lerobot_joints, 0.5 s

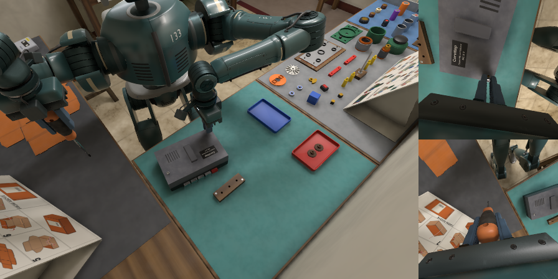R joints 132 70 -91 120 -54 116 -119, 293 -295 250, -3 -1 -100, 4 100 -1, 31. L joints 107 29 -97 124 -77 84 8, 325 65 79, 0 1 -100, -100 -9 0, 8. Torso joints 264. Base. Camera 756 -77 676, -53 18 -83, 39 92 -5
{"right_j1.pos": 131.9, "right_j2.pos": 69.7, "right_j3.pos": -90.7, "right_j4.pos": 120.4, "right_j5.pos": -54.2, "right_j6.pos": 115.9, "right_j7.pos": -118.8, "right_grip.pos": 29, "left_j1.pos": 106.7, "left_j2.pos": 29.3, "left_j3.pos": -96.7, "left_j4.pos": 123.5, "left_j5.pos": -76.8, "left_j6.pos": 83.7, "left_j7.pos": 7.7, "left_grip.pos": 7, "t1.pos": 263.6, "forward.pos": 0.0, "left.pos": 0.0, "turn_left.pos": 0.0}

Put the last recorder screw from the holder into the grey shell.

{"right_j1.pos": 131.9, "right_j2.pos": 69.6, "right_j3.pos": -90.6, "right_j4.pos": 120.4, "right_j5.pos": -54.2, "right_j6.pos": 115.9, "right_j7.pos": -118.7, "right_grip.pos": 0, "left_j1.pos": 105.9, "left_j2.pos": 29.1, "left_j3.pos": -97.3, "left_j4.pos": 123.7, "left_j5.pos": -78.0, "left_j6.pos": 83.1, "left_j7.pos": 7.7, "left_grip.pos": 0, "t1.pos": 263.6, "forward.pos": -0.2, "left.pos": 0.0, "turn_left.pos": 0.0}
